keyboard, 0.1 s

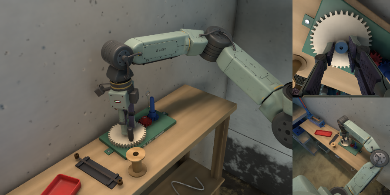R -95 497 636, 0 100 0, 25 0 97, 27. Camera 552, -3 53 85, 100 6 0

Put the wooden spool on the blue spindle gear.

> r17 z40
